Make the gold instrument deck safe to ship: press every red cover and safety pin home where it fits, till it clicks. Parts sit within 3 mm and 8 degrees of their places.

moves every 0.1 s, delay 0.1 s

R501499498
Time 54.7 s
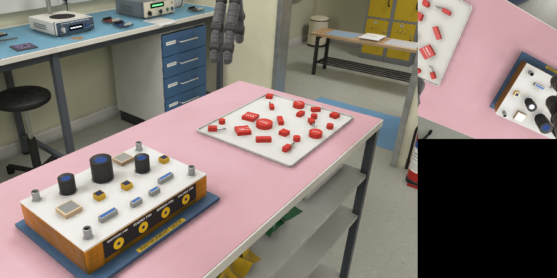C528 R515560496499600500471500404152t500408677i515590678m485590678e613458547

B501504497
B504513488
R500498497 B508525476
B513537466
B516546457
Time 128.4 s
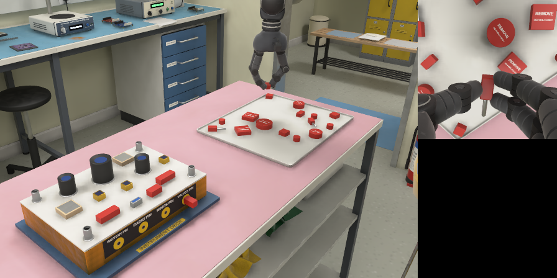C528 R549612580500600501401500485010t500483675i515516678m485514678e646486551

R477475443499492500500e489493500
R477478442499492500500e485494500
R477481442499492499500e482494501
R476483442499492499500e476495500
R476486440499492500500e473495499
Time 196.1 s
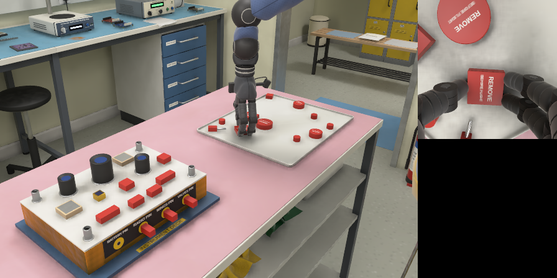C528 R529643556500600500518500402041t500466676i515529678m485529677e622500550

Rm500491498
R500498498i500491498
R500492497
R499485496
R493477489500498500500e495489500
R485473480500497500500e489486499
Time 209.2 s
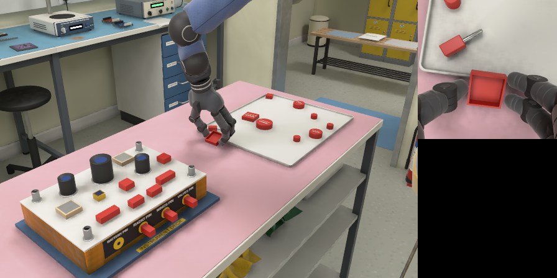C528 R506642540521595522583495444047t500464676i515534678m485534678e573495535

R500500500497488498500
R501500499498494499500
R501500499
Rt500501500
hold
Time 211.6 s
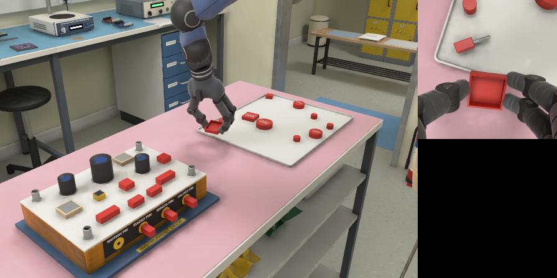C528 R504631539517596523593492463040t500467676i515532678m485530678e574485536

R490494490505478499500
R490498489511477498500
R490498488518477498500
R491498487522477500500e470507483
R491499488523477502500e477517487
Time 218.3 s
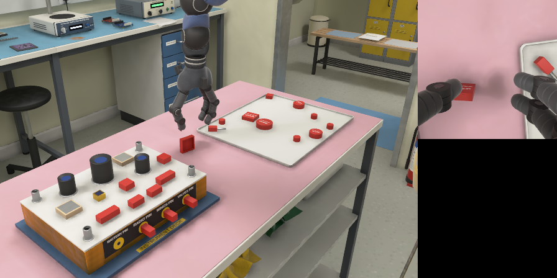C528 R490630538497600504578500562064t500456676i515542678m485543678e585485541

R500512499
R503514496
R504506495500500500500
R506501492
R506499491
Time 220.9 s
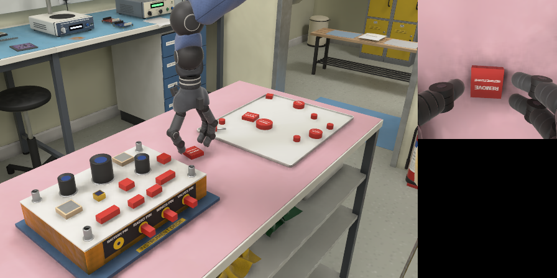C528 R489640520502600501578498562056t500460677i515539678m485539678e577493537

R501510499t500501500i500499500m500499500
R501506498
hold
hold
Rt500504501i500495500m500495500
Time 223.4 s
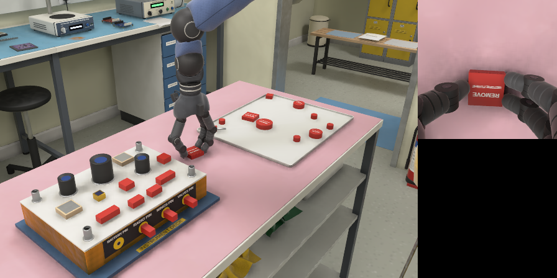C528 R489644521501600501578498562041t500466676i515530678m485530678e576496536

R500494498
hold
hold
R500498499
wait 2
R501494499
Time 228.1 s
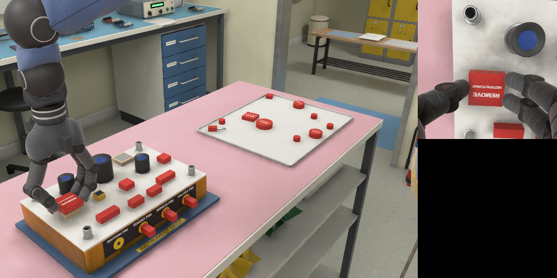C528 R428621427500600501565499576041t500467676i515530678m485530678e514493477

R500503499e498502495
R501504500
R501504499
R501504499
R500503499
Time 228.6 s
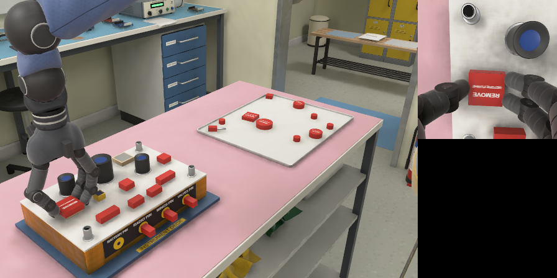C528 R428624427500600501565499576041t500467676i515530678m485530678e513493475

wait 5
R501500499t500515496i500488497m500488497
Rt500523493i500482495m500482495
R501502499t500524492m500481494
R501503499t500524492i500481494
R501503499
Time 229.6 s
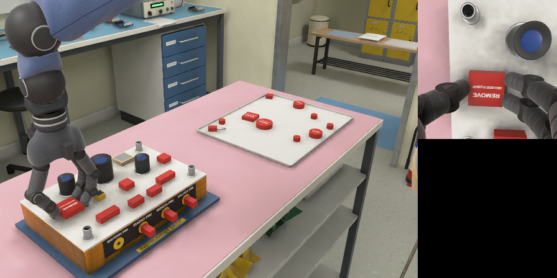C528 R428625427500600501565499576039t500467676i515530678m485529678e513494475

R501505499
hold
R501503499
R500499499
R500495499
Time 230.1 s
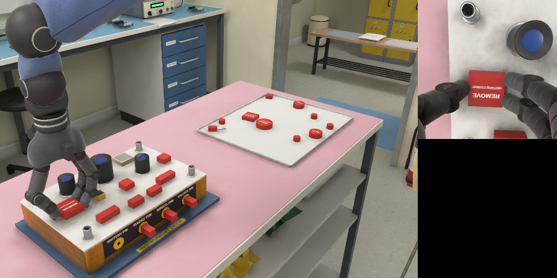C528 R428625427500600501565499576039t500467676i515529677m485529677e513494475

R501495499
hold
hold
Rt500512497i500491498m500491498
R500497499t500499500i500499500m500499500
R500498499t500499500i500501500m500501500
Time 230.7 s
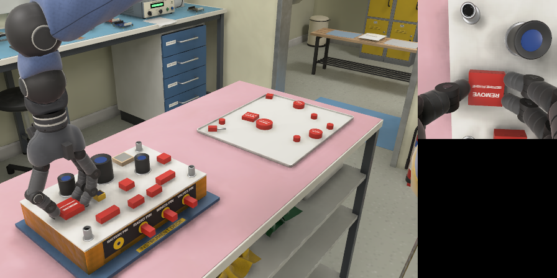C528 R428625427500600501565499576041t500466676i515530678m485530678e513494476

Rt500498500i500502500m500502500
Rt500497500i500503500m500503500
R501497499t500492500i500509500m500509500
R501491499t500484500i500517500m500517500
R502482500t500487500
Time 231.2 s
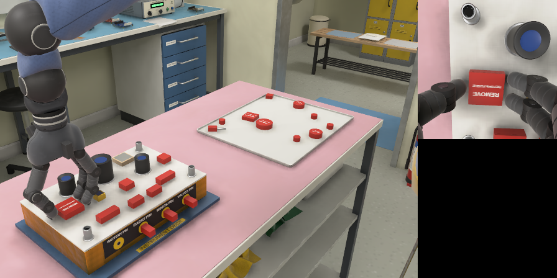C528 R428623427500600501565499576060t500457677i515539678m485539678e513493476

R507473506
R514468515t500498500
R524470527
R533474537
R539480544499501499500
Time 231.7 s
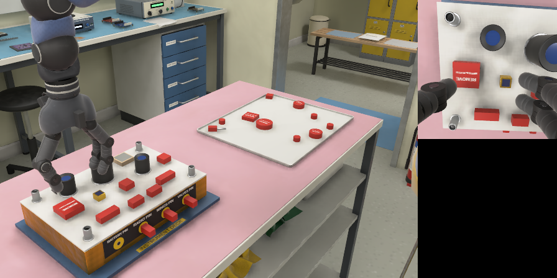C528 R437609438499600502565499576077t500449676i515549678m485549678e522482491

R541485547499502499500
R542490547
R541493547500501499500e539489540
R541496546500501499500
R542497546500501499500
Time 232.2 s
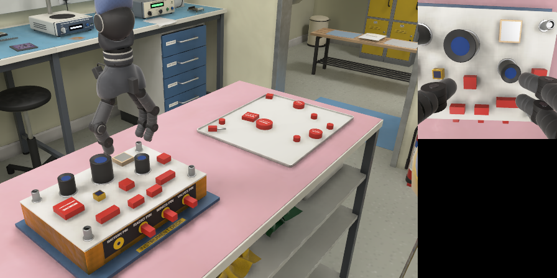C528 R459604464499600501567500574077t500449676i515549678m485549678e544475515

R542498547500501499500
R542500548500501499500
R542502547500501499500
R542503547500501499500e546499528
R542504546500501499500e547499526
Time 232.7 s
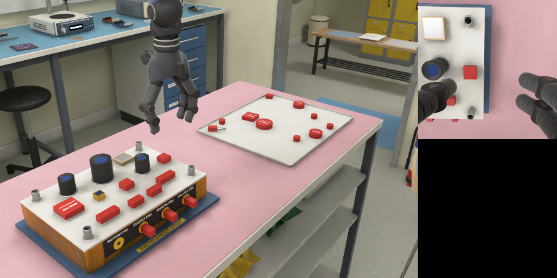C528 R480604487499600501568500573077t500449676i515549678m485549678e565474530

R541504546e548501524
R541505546500501500500e548502521
R541506547500502500500
R541507546
R541509545500501499500
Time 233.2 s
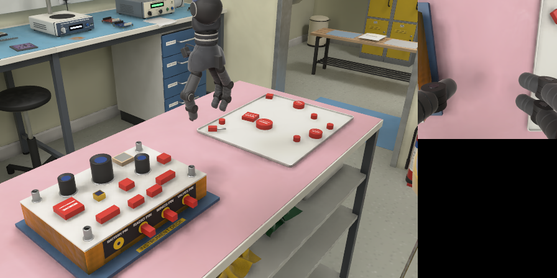C528 R504608516499600500570500572077t500449676i515549678m485549678e597474544

R541510545e544504512
R541510545500501500500e544504510
R540511545e541507508
R541514546501502500500e541509507
R540516545e536510505
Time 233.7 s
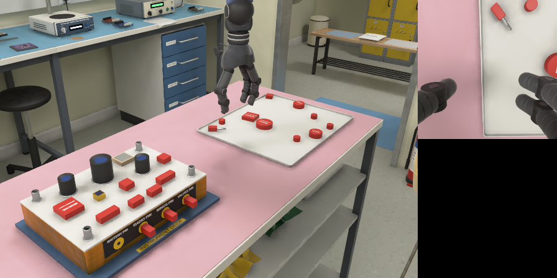C528 R526615542500600500571501570077t500449676i515549678m485549678e621477550

R539518544e534512504
R538520542500501500500e528513502
R535523539e524514502
R528524530501501500500e521525501
R520524521e514526501
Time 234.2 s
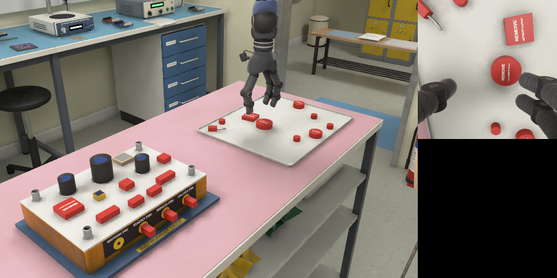C528 R545627564500600499572501569077t500449676i515549678m485549678e637484551

R512523510
R503514504
R500508499
R500502498
hold
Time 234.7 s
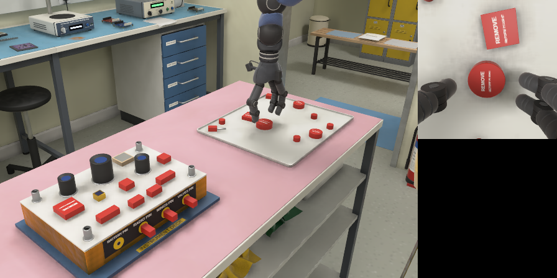C528 R548636567500600500573500569077t500449676i515549678m485549678e638489551

hold
R499504498t500504500i500496500m500496500e498510500
R498510498t500505500i500495500m500495500e494512500
R499514498t500505500i500495500m500495500
R499513499t500505500i500495500m500495500
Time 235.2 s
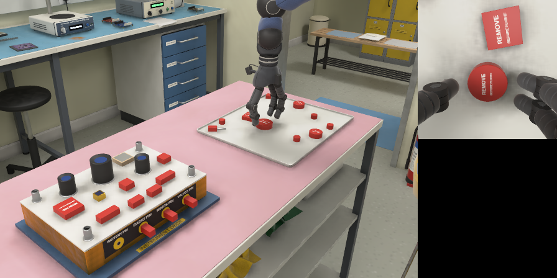C528 R548639567500600500573500569070t500453677i515545678m485545678e638492551

R500510498t500505500i500495500m500495500
R501505498t500505500i500495500m500495500
Rt500505500i500495500m500495500
Rt500505500i500495500m500495500
Rt500505500i500495500m500495500
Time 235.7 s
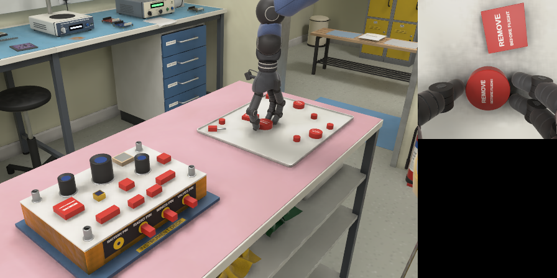C528 R548643567500600500573500569055t500461677i515539678m485539678e636494551

Rt500505500i500495500m500495500
Rt500505500i500495500m500495500
Rt500499500i500495500m500499500
Rt500504499i500497499m500496499
Rt500514497i500490498m500489498
Rt500523493i500483496m500483496
Rt500525492i500481495m500480495
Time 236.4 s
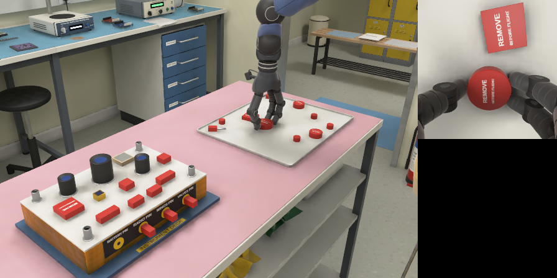C528 R548643567500600500573500569048t500466677i515536678m485536678e636494551

Rt500525492i500480495m500479495
R500499498t500524492
R500498498
R500492498
R498484497
R491477490
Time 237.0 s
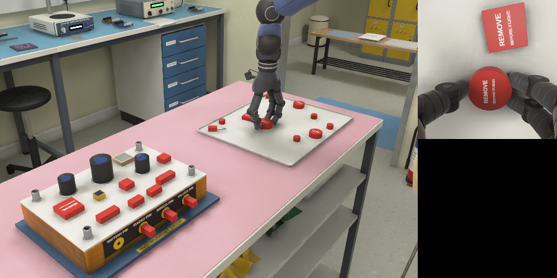C528 R548642567500600500572500569046t500467676i515535678m485536678e636494551

R483474481
R473472472500499499500
R466473465
R461475461500499499500e465490498
R459477459
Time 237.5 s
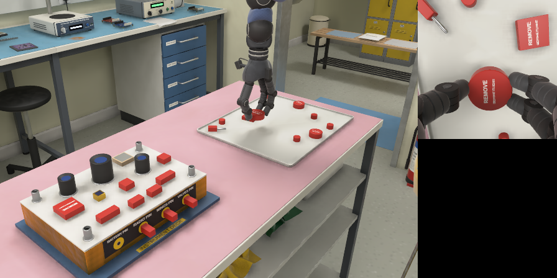C528 R535628554500600500572500570046t500467676i515535678m485535678e627487551

R458479457500498500500
R459481457
R458481457499499499500e455494492
R458482457499499499500
R457483456
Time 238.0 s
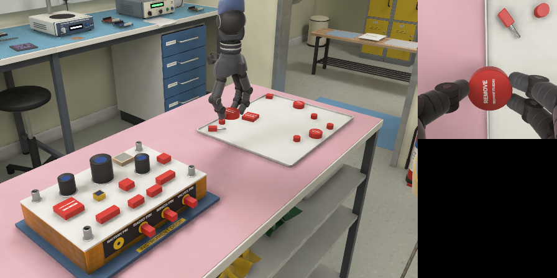C528 R512618532501600500570500571046t500467676i515535678m485535678e604483547

R458484456500499500500
R458485457500498500500
R458485457e454496483
R458487457500499500500e451496479
R457487455500499500500
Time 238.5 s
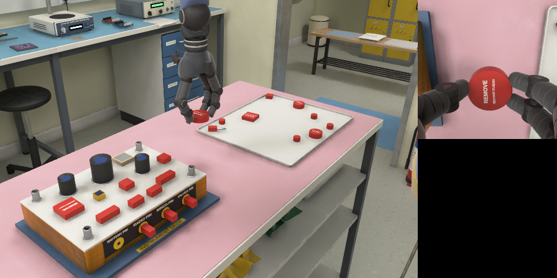C528 R492611511501600500569499573046t500467676i515535678m485535678e585482541

R457489456500499500500
R457489456500498500500
R457490456
R457490455500499500500
R458492455500499500500e453487463
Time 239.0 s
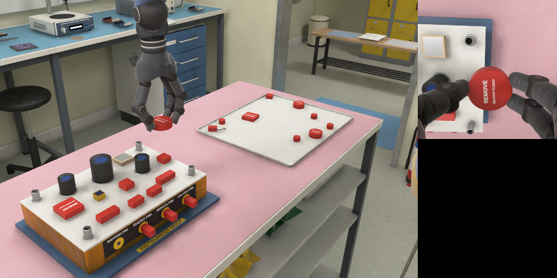C528 R466606486502600500567499574046t500467676i515535678m485535678e554481523

R458494455e453483459
R459496457500499501500
R461500460500498501500
R467506466
R475510474
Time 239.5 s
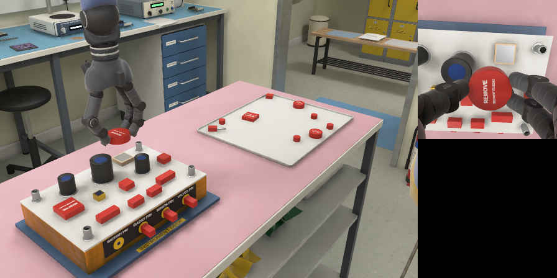C528 R443605463502600499565499576046t500467676i515535678m485535678e532479503

R487513485
R496513493
R499507497
R500501498
hold
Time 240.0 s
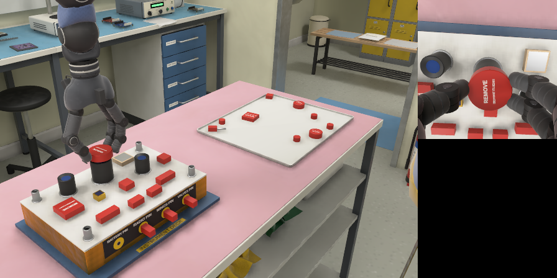C528 R438610458502600499565499576046t500467676i515535678m485535678e528483499

hold
R500500498501500500500
R500502498
R500503498501500501500
R500503499
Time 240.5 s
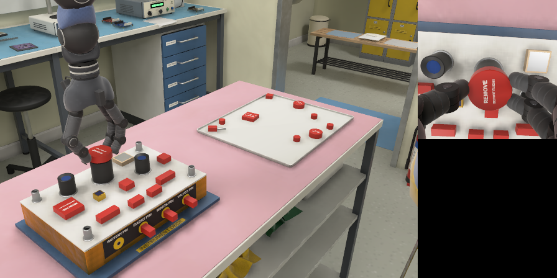C528 R438611458501600500565499576046t500467676i515535678m485535678e528483498

R501505499
R501508498
R501508498
R500506498
R500504499
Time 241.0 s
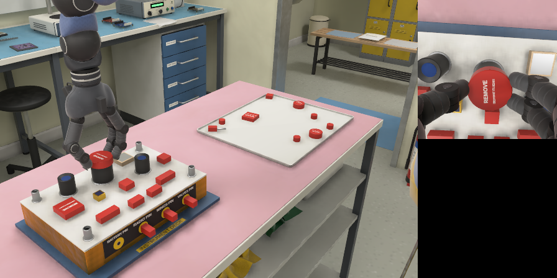C528 R438615458501600501565499576046t500467676i515535678m485536678e528486498

R501506499
hold
R500504499
R500500499
R501496498
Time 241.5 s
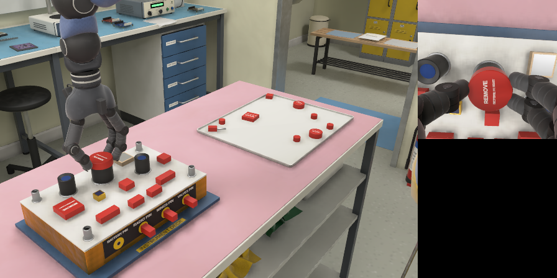C528 R438615458501600501565499576046t500467676i515535678m485536678e528486498

R501496498
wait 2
Rt500512497i500490498m500489498
R500498499t500501500i500499500m500499500
Rt500499500i500501500m500501500
R500499498t500498500i500503500m500503500
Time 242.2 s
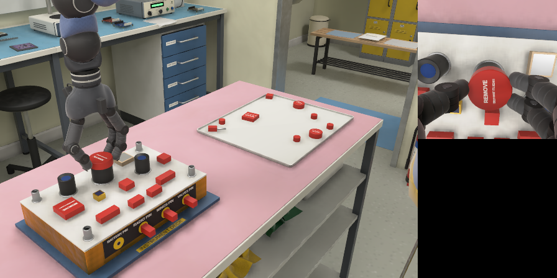C528 R438615458501600501565499576047t500466676i515536678m485536678e528485498

R500499498t500497500i500504500m500504500
R500497499t500494500i500504500m500504500
R501490500i500503500
R503484502500501500500i500501500m500501500
R510482511500506500500i500499500m500499500
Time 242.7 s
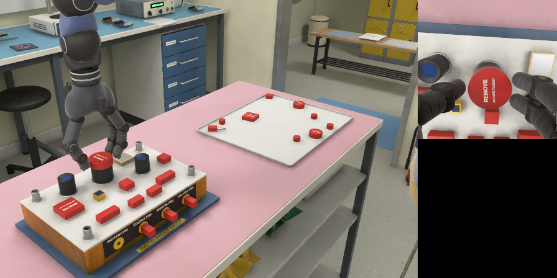C528 R438612458501600501565499576059t500459677i515541678m485541678e529483499

R518484523500511499500i500499500
R526487536500517499500
R531491544500520500500
R534494547500522500500e537500535
R536496549500523499500
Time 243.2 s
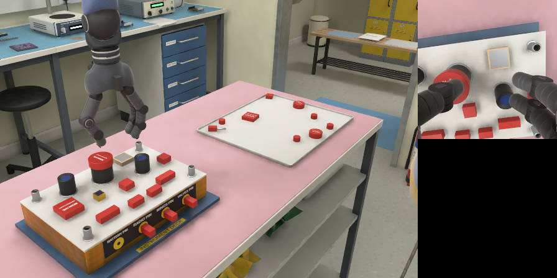C528 R450606476500600500583499555059t500459677i515540678m485540678e545481516

R536498548500523499500
R535500548500523500500
R535501548501523500500
R536501549501523499500
R536501549500522499500e540504523
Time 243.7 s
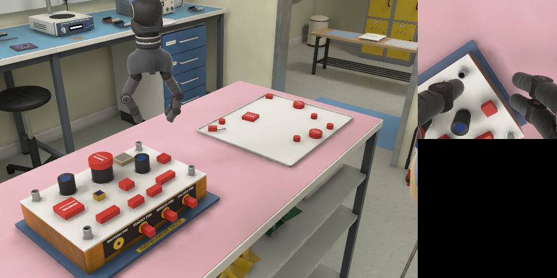C528 R470606503500600500599500514059t500459677i515540678m485540678e569483533

R535502548500522500500e539503520
R535503549501523500500
R536504548501523500500
R535503549500523500500
R536504549500523499500
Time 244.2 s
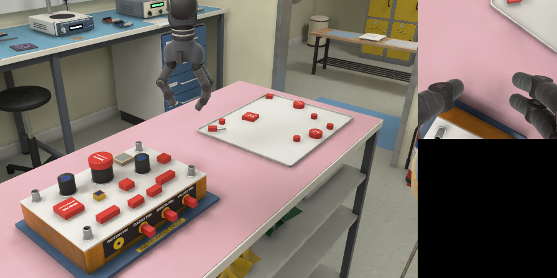C528 R489608530500600500596500472059t500459677i515540678m485540678e592486543

R535504548501523499500
R535505548501522500500e533506510
R535505548501522500500e531506509
R536506549501523500500e530509507
R535507548501523500500e526510506
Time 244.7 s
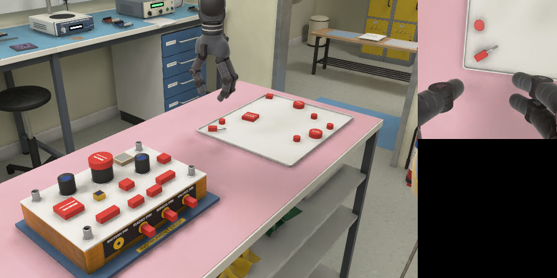C528 R508612558500600499576499434059t500459677i515540678m485540678e611489548

R536506549501523500500e524508505
R535506548501523500500e523510503
R535507548501522500500e520511502
R535508547501522500500e515510502
R535508548501523500500
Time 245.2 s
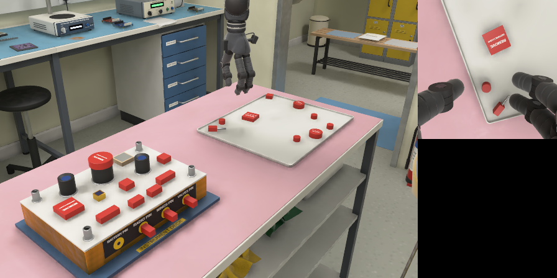C528 R527617585500600499541499409059t500459677i515540678m485540678e624493550

R534509547501522500500
R535510548501522500500
R535511548501522499500
R535512547502523499500
R533514545502522500500
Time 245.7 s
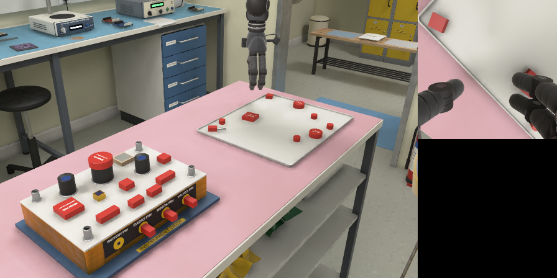C528 R544622609500600499504499400059t500459677i515540678m485540678e628498550

R531515542502520500500e484516497
R526516534501516500500e476518497
R519516526501513500500
R511516514502508500500
R504512505
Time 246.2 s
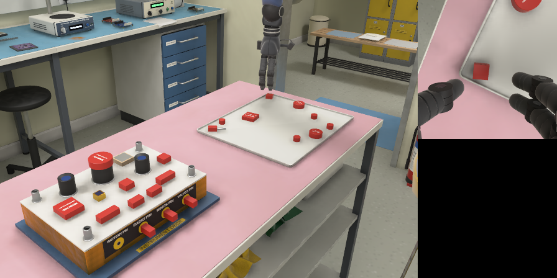C528 R560633632500600499468499405059t500459677i515540678m485540678e621507549

R501506499
hold
hold
R501500496500500499500t500504500i500496500m500495500
R501501494t500507500i500494500m500494500
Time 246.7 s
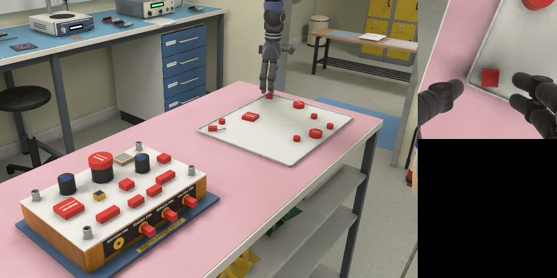C528 R561636633500600500468500405059t500459677i515540678m485540678e621509549

R500502495t500506499i500495499m500495499
R501501497t500502500i500497500m500497500
R501501497t500505500i500495500m500495500
R501501497m500495500
R501502497i500495500
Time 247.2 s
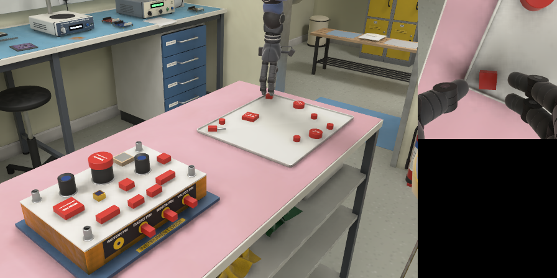C528 R561637632501600500468500405044t500466676i515533678m485533678e621510548

R500502498t500507499i500494499m500494499
R501505498t500501500i500498500m500499500
R501508496t500499500
R500506493
R498500491
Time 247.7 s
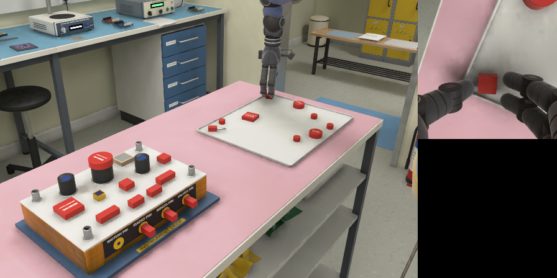C528 R561641631501600500468500405036t500470676i515529678m485529678e620512548

R498498489i500501500
R497498489
R497498489
R498498490
R499498493
